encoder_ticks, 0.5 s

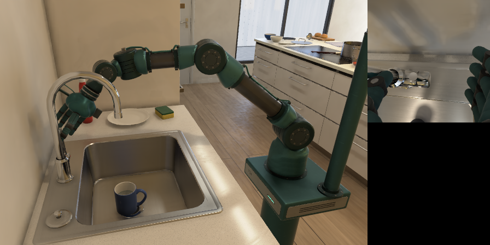R joints 10 45 58 -19 37 95, 875 -55 1047, 63 16 -76, 8 -99 -14, 104, tips 0 -60 145, 35 62 147, 12 63 147, -12 63 147, -35 63 147. Camera 693 867 1484, -23 -88 -42, -97 25 1
2161,2563,2710,1828,2464,3133,104,0,-60,145,35,62,147,12,63,147,-12,63,147,-35,63,147

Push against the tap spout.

2182,2467,2883,1819,2393,3095,125,0,-77,140,35,62,147,12,62,147,-12,63,147,-35,63,147
